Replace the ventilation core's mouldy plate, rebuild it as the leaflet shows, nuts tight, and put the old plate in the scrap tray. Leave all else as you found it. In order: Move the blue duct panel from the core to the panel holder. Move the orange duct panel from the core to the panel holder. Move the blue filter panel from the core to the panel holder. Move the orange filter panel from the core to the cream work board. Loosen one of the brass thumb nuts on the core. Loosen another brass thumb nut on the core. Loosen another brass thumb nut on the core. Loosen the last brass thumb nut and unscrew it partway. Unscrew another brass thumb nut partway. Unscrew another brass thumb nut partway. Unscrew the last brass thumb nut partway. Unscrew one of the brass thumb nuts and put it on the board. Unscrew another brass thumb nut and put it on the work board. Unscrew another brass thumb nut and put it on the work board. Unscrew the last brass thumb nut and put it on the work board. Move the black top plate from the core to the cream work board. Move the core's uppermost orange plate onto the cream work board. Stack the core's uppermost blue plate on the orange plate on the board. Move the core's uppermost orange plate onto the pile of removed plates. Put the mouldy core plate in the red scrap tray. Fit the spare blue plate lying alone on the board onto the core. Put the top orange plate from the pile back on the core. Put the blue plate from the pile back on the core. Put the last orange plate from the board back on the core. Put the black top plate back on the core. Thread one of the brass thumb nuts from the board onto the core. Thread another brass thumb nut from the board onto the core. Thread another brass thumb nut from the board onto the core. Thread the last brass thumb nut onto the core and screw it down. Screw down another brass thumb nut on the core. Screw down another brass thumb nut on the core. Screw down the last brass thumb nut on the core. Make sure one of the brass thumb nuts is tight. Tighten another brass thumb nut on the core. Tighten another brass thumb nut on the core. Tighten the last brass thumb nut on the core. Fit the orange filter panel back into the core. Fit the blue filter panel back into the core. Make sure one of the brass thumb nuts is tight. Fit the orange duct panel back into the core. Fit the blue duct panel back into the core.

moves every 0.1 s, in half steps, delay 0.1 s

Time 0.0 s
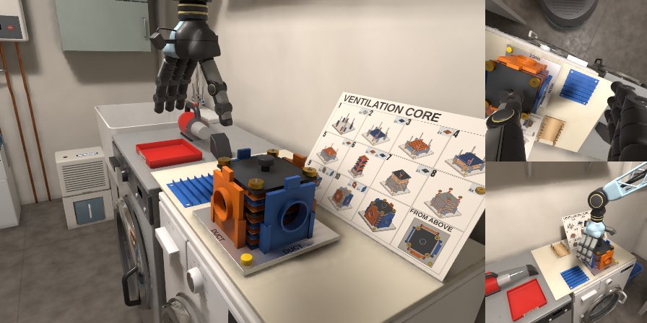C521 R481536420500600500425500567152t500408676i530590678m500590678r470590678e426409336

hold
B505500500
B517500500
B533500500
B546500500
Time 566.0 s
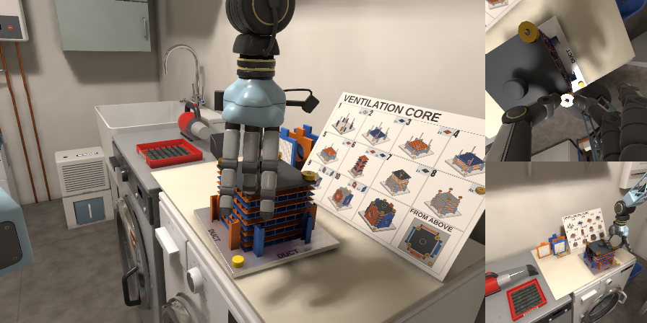C521 R510557376500600501486501401019t500480674i530599675m500522677r470602674e437402348

R501502498498522499500
hold
R501502498500502500500
hold
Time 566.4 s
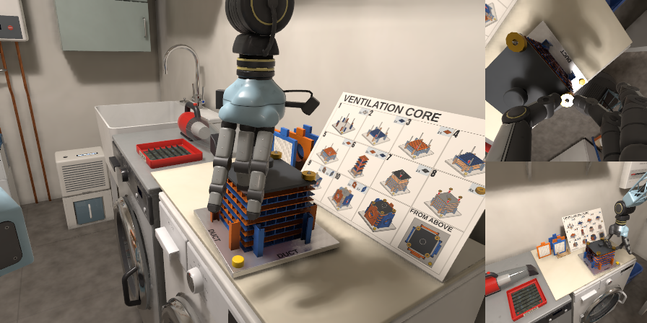C521 R510557376500600500470500405019t500480674i530599675m500522677r470602674e437402349

hold
R501502498500510500500
R501502498500518500500
R503502499500526500500
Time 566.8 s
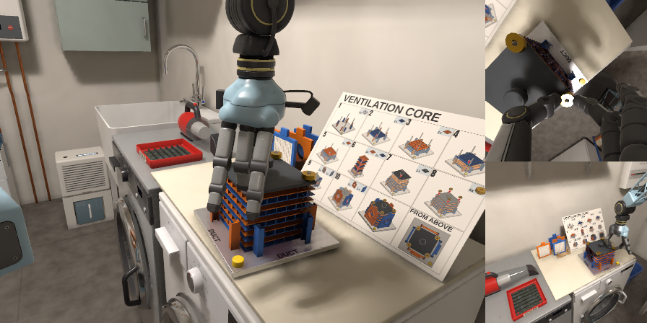C521 R510557376500600501467501405019t500480674i530599675m500522677r470602674e437402349

R503502499499534502500
R501502498499538502500
R501502498500538500500
R498502499500538500500
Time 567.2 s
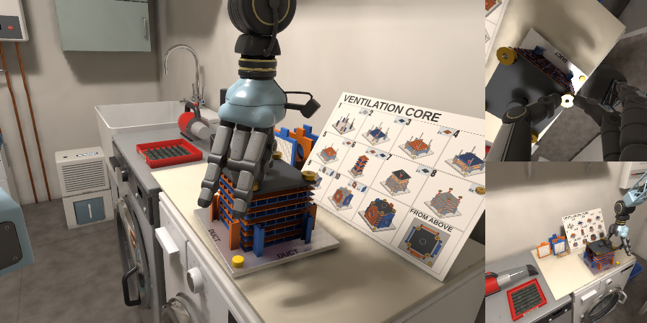C521 R511557376500600500448500415018t500480674i530599675m500522677r470602674e437402351

R501502498500538500500
R500500500500490500500
hold
hold
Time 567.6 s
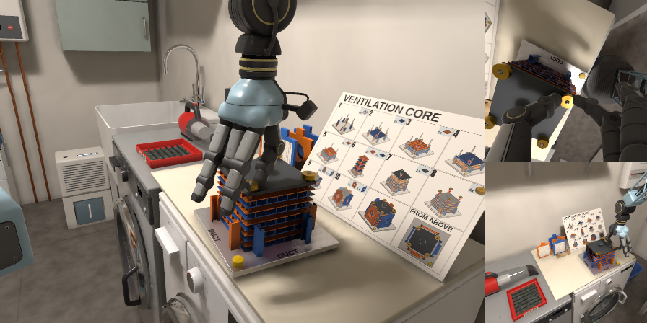C521 R511557375500600501437501422018t500480674i530599675m500522677r470602674e436402351

hold
hold
R495504501499506502500
R493504500499510502500
R492504502499516502500
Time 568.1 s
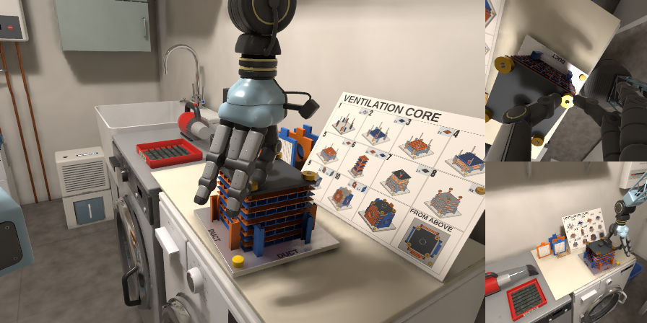C521 R511557375500600501440501420018t500480674i530599675m500522677r470602674e436402351

R492504502499522502500
R492504502499526502500
R492504502499526502500
R493504505499524502500
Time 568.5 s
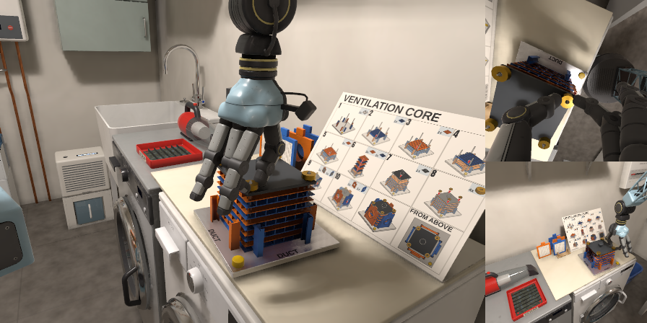C521 R511557375500600500429500430018t500480674i530599675m500522677r470602674e436403352

R492502507499524502500
R492502507500526500500
R492502507502526501500t500533483i500499500m500449467r500506496
R491502508501526503500
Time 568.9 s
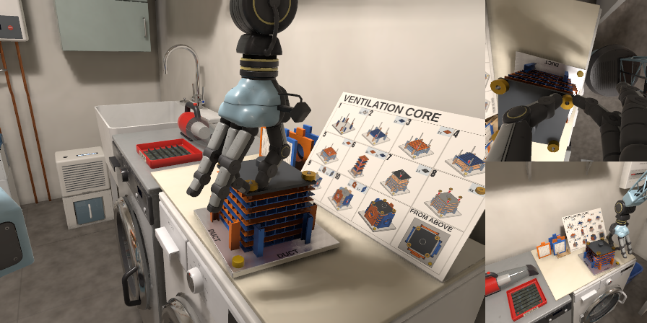C521 R511557374500600500417500444016t500481674i530599675m500521677r470602674e436403353

R492502509499524502500
R491502511499518502500t500533482i500498501m500450468
R499500502500500500500
hold
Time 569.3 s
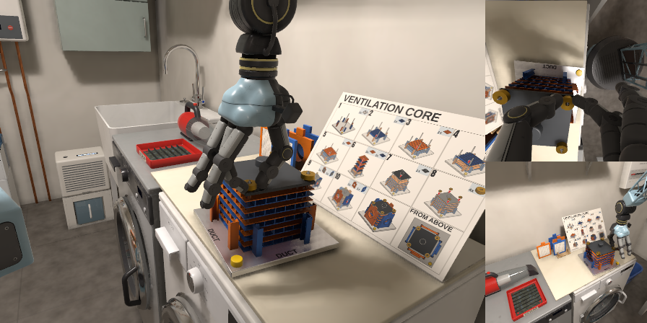C521 R511557374500600500410500457015t500483673i530597675m500521677r470603674e435403354

hold
Rt500520489i500499500m500458472
hold
R499500502500500500500
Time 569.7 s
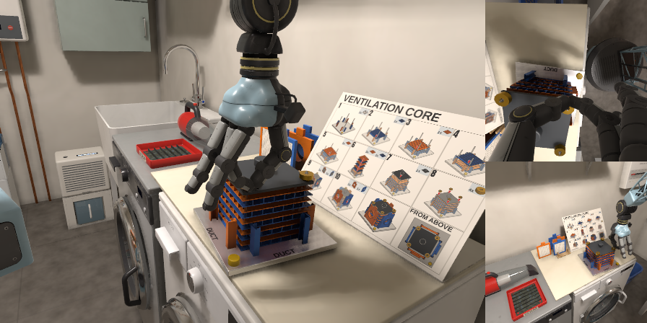C521 R512557373500600499411500454000t500496668i530595676m500511673r470603674e435403354

hold
Rt500521488m500457471
Rt500522488
R501502503
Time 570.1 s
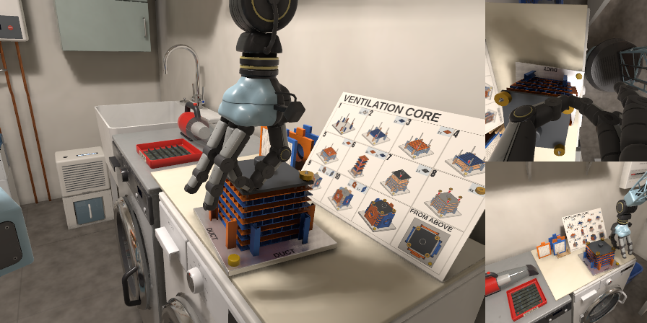C521 R511557372500600499411500454000t500495669i530595676m500511674r470603674e435402354

R500500500500500500500
Rt500522487m500456469
Rt500523487m500455469
hold
R500500500
Rt500523486
Rt500524486m500454468
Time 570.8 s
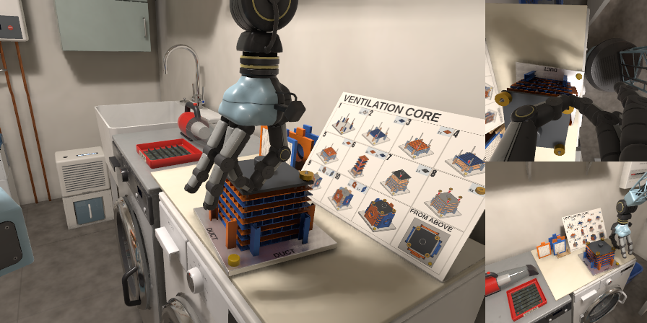C521 R512556372500600499411500454000t500496670i530595676m500511675r470603674e435402353

hold
Rt500523486m500455468r500503498
Rt500511493i500509496m500469481r500509494
Rt500489502i500520489m500496497r500518487
Rt500476505i500522486m500515502r500516488
Rt500477505i500520486m500517502
Ri500513489m500516503
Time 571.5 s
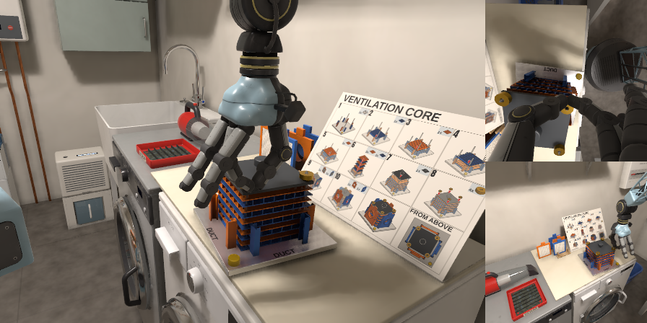C521 R511556372500600499411500454001t500488672i530611667m500512675r470613667e435402353

Rt500491502r500506495
hold
R499496502i500503497
R498482508i500503497
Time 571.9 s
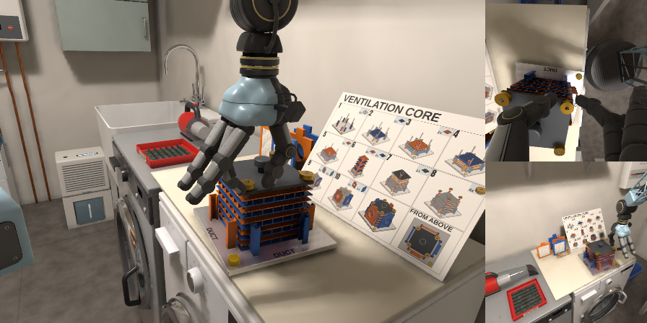C521 R512557372500600499411500454033t500471676i530620661m500527678r470615666e435402353

R497470512502500501500i500503497r500505496
R498470511502494501500r500505496
R500476504500482500500i500503497r500505496
R501486503500460500500i500503497r500505496
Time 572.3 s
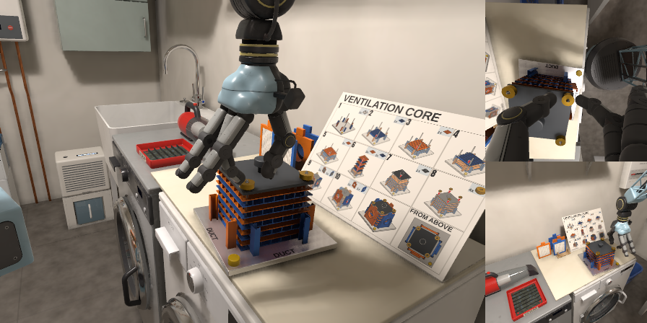C521 R511552374500600500412500453034t500470676i530618663m500528678r470617664e432401351

R498496503500436500500i500503497r500505496
R497500505500422500500r500505495
R499500506500416500500i500505496
R498498508501412498500i500506495r500504496
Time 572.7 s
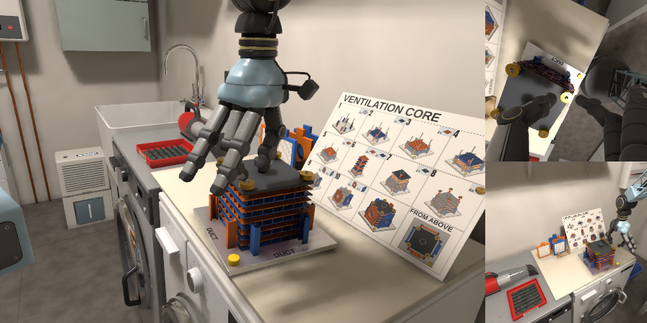C521 R511550375500600500439500420034t500470676i530616665m500528678r470621660e431401349

R496500507503412499500r500503497
R497500505502412501500i500505496r500503497
R497500505500414500500i500505496
R499500506500418500500i500505496r500503497
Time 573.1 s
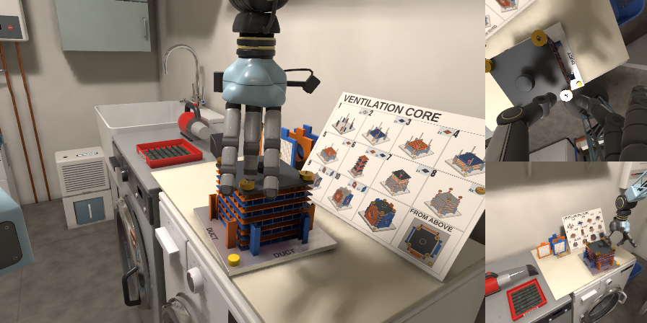C521 R510550376500600501501501400034t500470676i530619662m500528678r470620661e432400347

R497500505500426500500i500503497r500503497
R498506503500448500500r500506495
R499514502500474500500
R499512502500490500500r500507493
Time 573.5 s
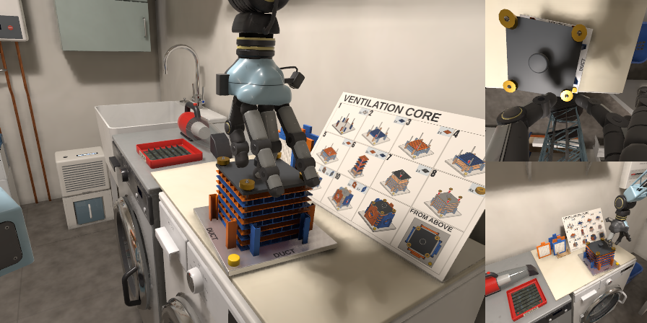C521 R510550377500600500551500414034t500470676i530624658m500528678r470618662e433400346

Rr500503497
Rr500502498
hold
R501502498r500504496
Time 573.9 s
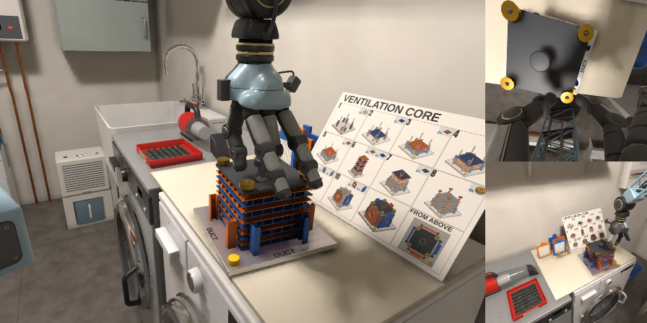C521 R510552378500600500555500417034t500470676i530624657m500528678r470622660e434401347

R498510496
R492522493
R494526494r500504496
R498526496
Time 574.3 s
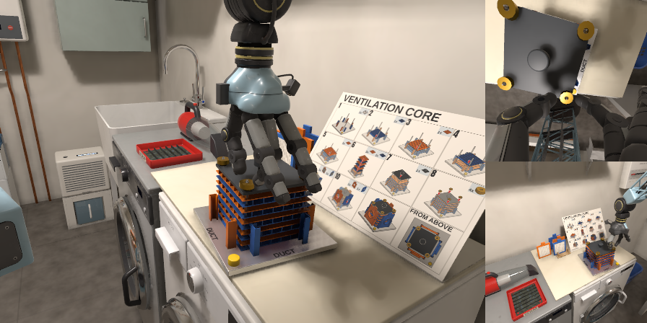C521 R509554377500600500555501416034t500470676i530624657m500528678r470622660e435401347

R501516498
R500506500
hold
hold
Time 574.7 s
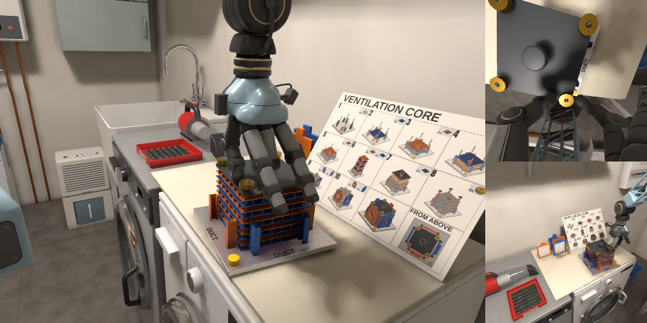C521 R509557377499600501555501416033t500471676i530624657m500528678r470622660e437402348

Rt500500501r500503497
R501504498t500504500m500496500
hold
Rt500505500m500496500
Rt500505500m500496500
Rt500505500m500496500
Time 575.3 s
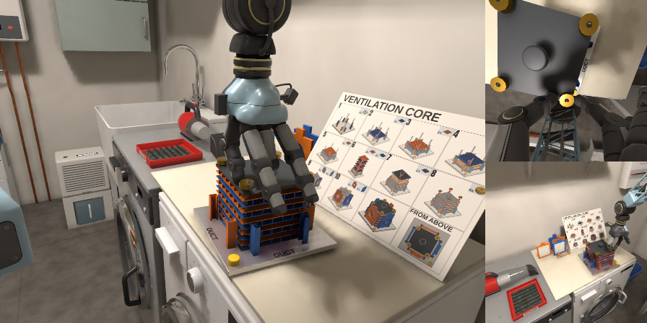C521 R509557377499600501555501416028t500473676i530624657m500524678r470621661e437402348

Rt500505500m500501500
Rt500505500m500501500
Rt500505500
Rt500505500
Rt500507498i500499501m500490497r500503497
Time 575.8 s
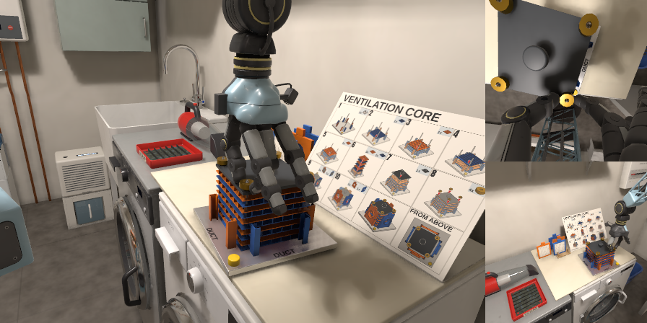C521 R509557377499600501555501416025t500477676i530624657m500525678r470621661e437402348

Rt500521491i500494505m500468486r500500499
Rt500533483i500493506m500451472r500497502
Rt500537479i500492506m500448466r500495504
R501504498497502498500i500492506m500448467r500495504
R501504498497508498500i500492506r500496502
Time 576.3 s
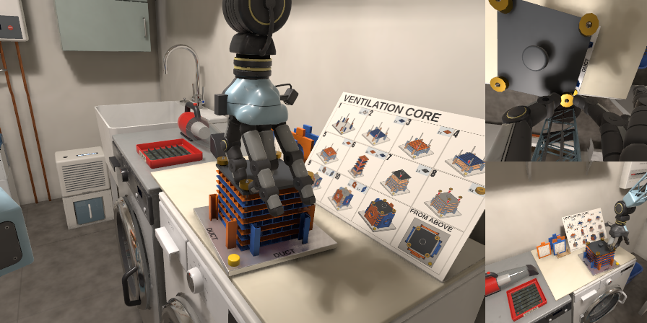C521 R509557377499600501555501416019t500479675i530618663m500521677r470613666e437402348

R502504497498516499500t500535481i500492505r500497502
R502504497500526500500i500492505
R502504497500534500500i500492505r500494504
R502504497498538499500i500492505r500495503
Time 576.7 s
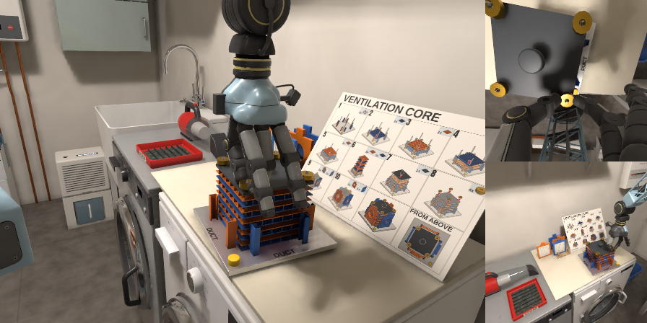C521 R509557377500600501545501411018t500480675i530608669m500521677r470609669e437402349

R502504497498538499500i500492505r500497502
R502504497498538499500
R502504497500538500500m500448466r500498501
R501504498500538500500i500499500r500499500
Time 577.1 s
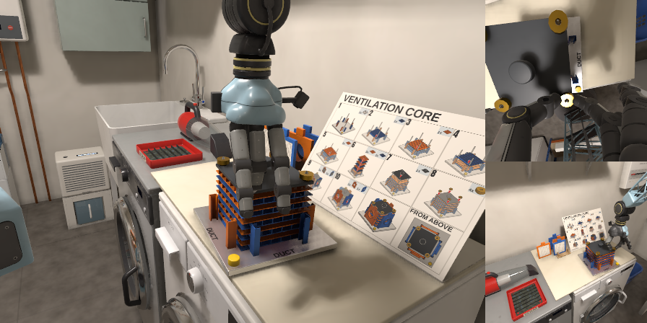C521 R509557377500600500520500402018t500480675i530599675m500521677r470605672e436402350

R502504497498538499500
R500500500500498500500r500498501
Ri500498501r500496502
hold
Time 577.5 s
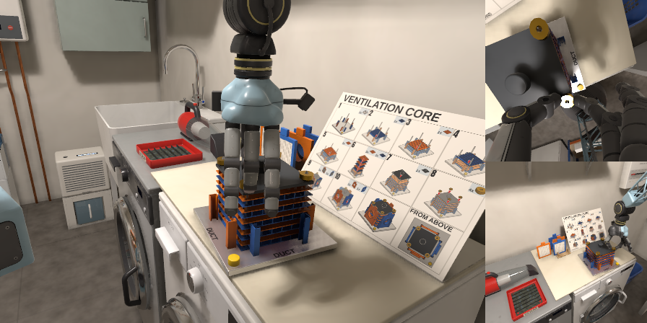C521 R509557377500600501505501400019t500479675i530598675m500522677r470604672e436402351

hold
Ri500498500r500497501
hold
Ri500499500r500497501
R495502497500504500500r500497501
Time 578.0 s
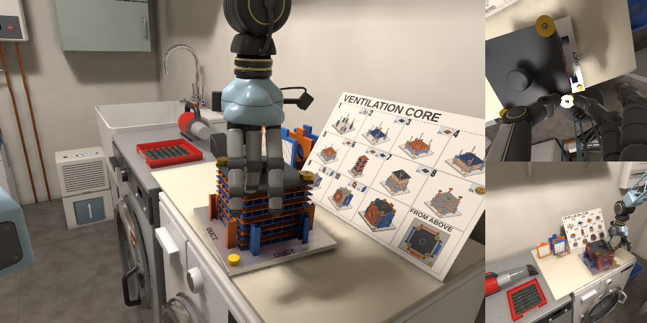C521 R509557377500600501508501400019t500479675i530594676m500522677r470598675e436402351

R493504496497510501500
R493504496497516501500
R493504496499522502500
R493504496499526502500
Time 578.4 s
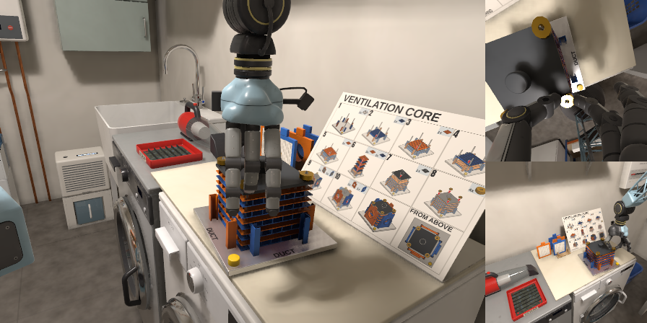C521 R509557377500600500502500400019t500479675i530594676m500522677r470595676e435402351

R492504498499526502500
R489504498499520502500
R489504498499514502500
R488504500499510502500
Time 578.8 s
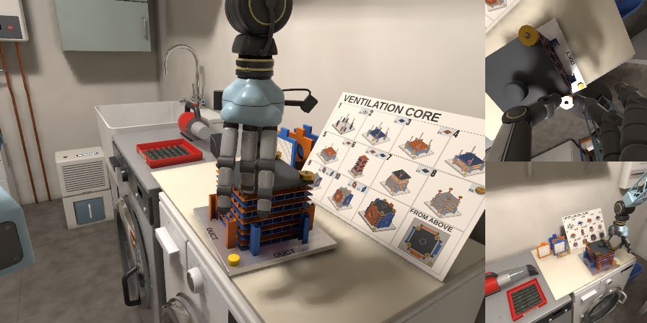C521 R510557376500600500485500401017t500480674i530594676m500521677r470595676e435402352

R488504500499510502500
R488504500499510502500
R488504500499510502500
R487504499499510502500
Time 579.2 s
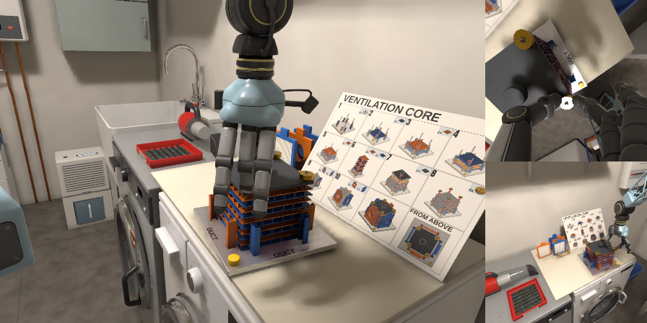C521 R510557376500600500479500402017t500480674i530594676m500520677r470595676e435402353

R486504501499510502500
R486504501499510502500
R487504502499510502500
R487504502499510502500
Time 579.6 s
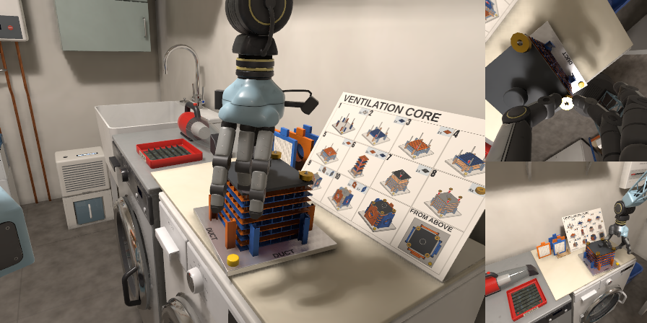C521 R510557376500600500473500404016t500481674i530594676m500520677r470595676e435402353

R487504502499510502500
R497500501500498500500
hold
hold
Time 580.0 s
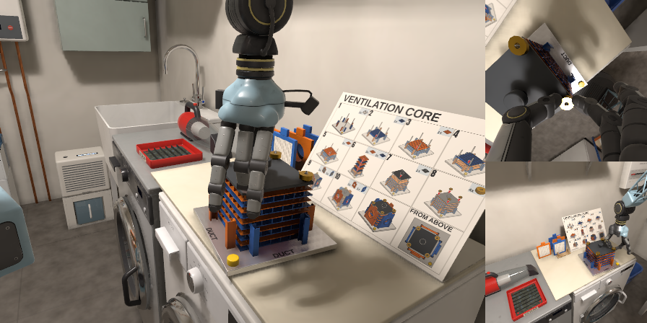C521 R510557376501600500471500404015t500481674i530594676m500520677r470595676e435402353

hold
hold
R500500500500500500500
hold
R495500501
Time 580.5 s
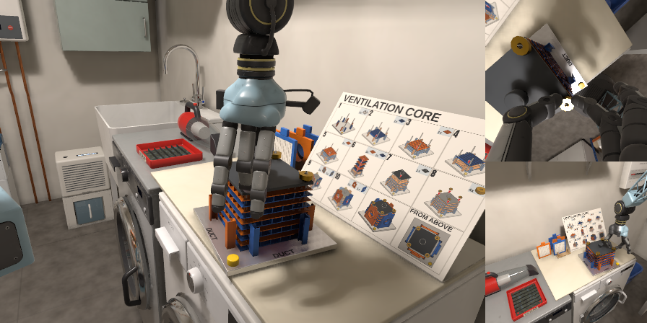C521 R511557376501600500473500404012t500483673i530594676m500518676r470595676e435402353

Rt500522488m500460474
hold
Rm500460473
hold
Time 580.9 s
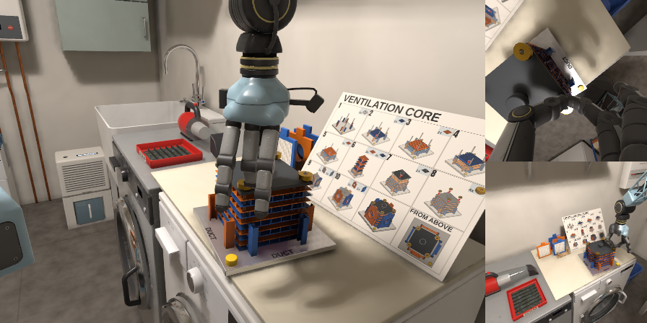C521 R512557375502600500472501404000t500493669i530594676m500509673r470595676e435402353

Rt500515492i500506497m500468480r500505498
Rt500497501i500516491m500492496r500518490
Rt500481506i500525485m500514504r500522487
Rt500478506i500518488m500518505r500524484
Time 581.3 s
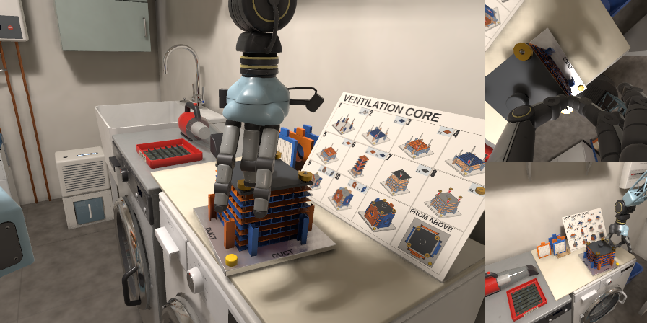C521 R512557375502600500472500404000t500491670i530604671m500509673r470606671e435402353

Rt500479506i500513490m500519505
Ri500509493m500514503
Rt500495501i500505496
R500500500t500496501i500503498m500501500
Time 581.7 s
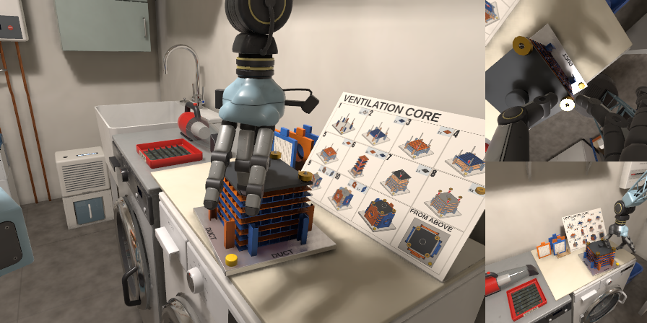C521 R510557376501600500472500404034t500472676i530624658m500529678r470624658e435402353

R497486501m500498500
R496466500
R498460503500484500500t500500499
R500466507499460502500t500501500m500499500
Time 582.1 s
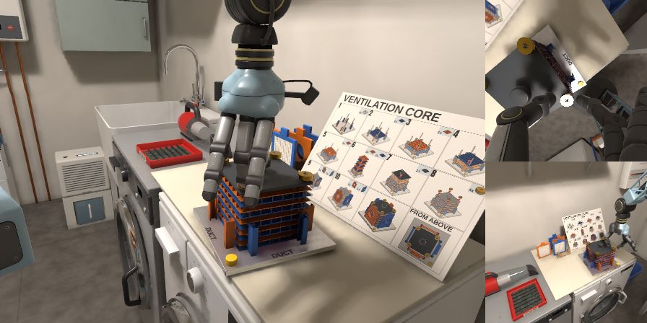C521 R510552376501600500473500404036t500469676i530625657m500529678r470624657e433401351

R507476516499436502500
R511480525500420500500
R512482530500412500500
R513486533500408500500
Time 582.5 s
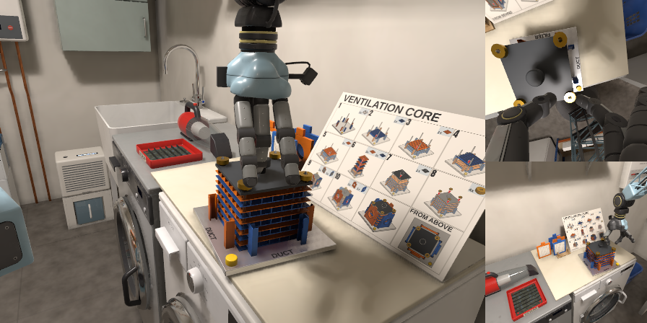C521 R511547380500600500523500403035t500470676i530625657m500528678r470624657e431400349

R515488534500408500500
R514492536500410500500
R516494537500410500500
R514498536500408500500
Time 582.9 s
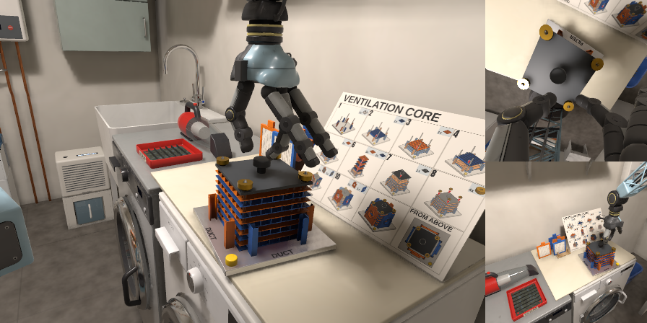C521 R514545388500600500580500440034t500470676i530625657m500528678r470624657e434401349

R514498536502408501500
R514498536502410501500
R515498534500410500500
R514500536500408500500
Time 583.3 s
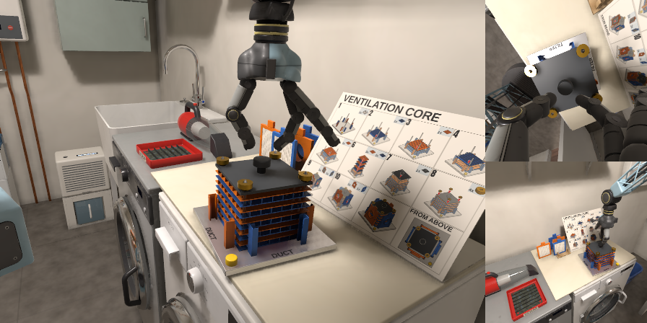C521 R517545396500600500600500504034t500470676i530625657m500528678r470624657e438403350

R516500537500406500500
R515502539500404500500
R516502537501404498500
R515502539503406499500e534512494
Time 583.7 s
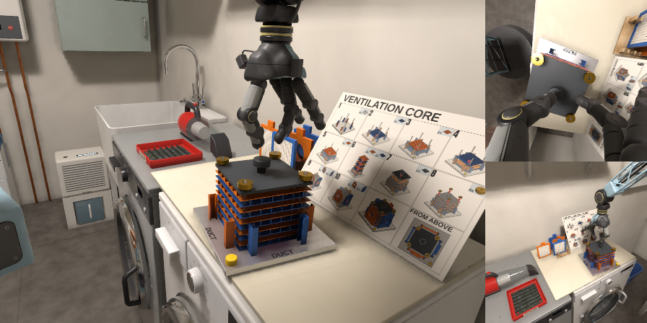C521 R521545404499600499573501569034t500470676i530625657m500528678r470624657e444405352

R514504536502406501500e538514494
R517506535500404500500e537516496
R514510536500404500500
R513512533501408498500
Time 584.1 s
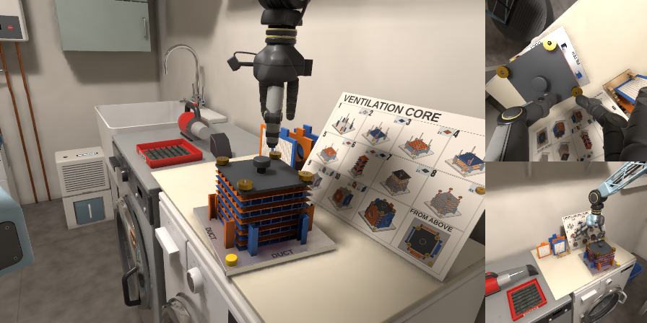C521 R524546412499600500510501600034t500470676i530625657m500528678r470624657e452408351

R512518530501412498500
R510520522501428498500
R503524511500456500500
R501518503502480501500
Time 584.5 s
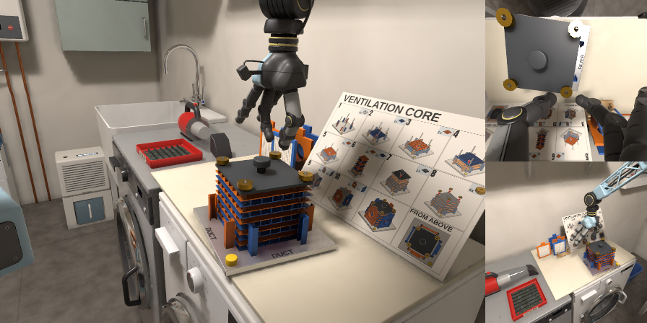C521 R526550417500600500453500588034t500470676i530625657m500528678r470624657e460412351

R500510500
hold
R498500499500500500500
hold
hold
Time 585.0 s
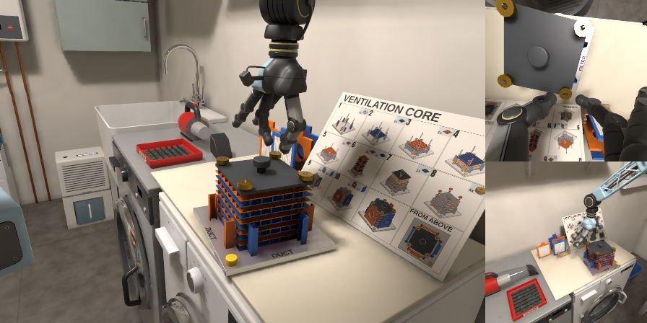C521 R526552417499600500448500585034t500470676i530625657m500528678r470624657e462413351

R498512499
R495526497
R498530496
R498524499
